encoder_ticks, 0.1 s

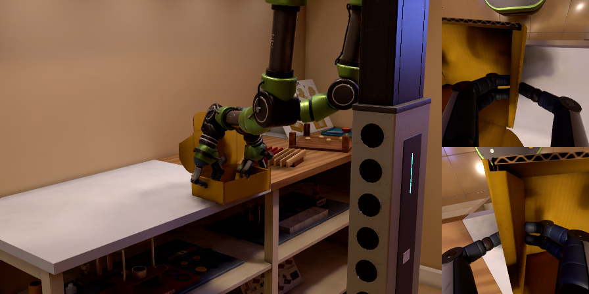R joints -23 2 77 -29 -93 -59, 436 -111 13, 5 14 -99, 9 99 14, 24, tips 0 -21 128, 12 20 128, -12 20 130. L joints -24 1 84 -31 -89 -69, 458 101 44, 9 -17 -98, 12 98 -16, 4, tips 0 11 129, 12 -10 130, -12 -10 130. Torso joints 779. Base. Camera -718 1454 563, 62 -75 -21, -77 -63 -1
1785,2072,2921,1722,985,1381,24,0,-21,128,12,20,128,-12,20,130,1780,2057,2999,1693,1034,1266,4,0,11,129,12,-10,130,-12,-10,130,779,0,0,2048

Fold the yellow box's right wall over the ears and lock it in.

1787,2071,2920,1721,989,1381,8,0,-14,126,12,14,126,-12,14,128,1779,2058,2999,1694,1033,1266,0,0,1,123,12,-3,126,-12,-2,125,779,0,0,2048
